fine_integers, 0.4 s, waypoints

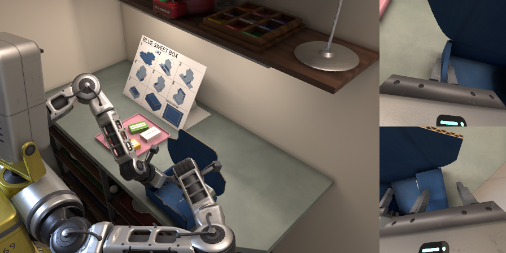R 455 -214 88, 37 1 -93, 2 -100 0, 66. L 474 -11 23, 69 2 -72, 3 -100 0, 10. Base. Camera -79 -704 983, 54 56 -63, 72 -69 0
45504,-21400,8825,-30820,-370,-5931,6642,47357,-1066,2253,-29096,-413,-11626,956,0,0,0

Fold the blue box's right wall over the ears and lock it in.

48023,-21043,3792,-29287,-253,-11257,6635,47455,-997,961,-28955,-376,-11935,795,0,-8,-1
